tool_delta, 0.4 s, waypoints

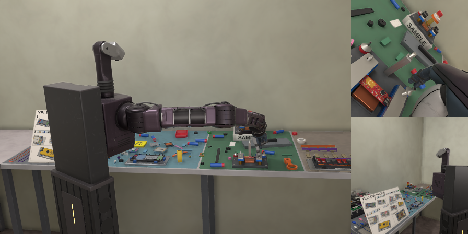R 355 600 1551, 14 99 -2, 22 -1 98, 81, tips 13 -8 104, 20 86 105, 5 87 106, -9 34 55, -18 33 50. Base. Camera 669, -1 26 97, 100 5 0

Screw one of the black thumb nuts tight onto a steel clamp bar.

R512525445502504520470t500517500i500484500m500483500r500500500l500500500 B500500500
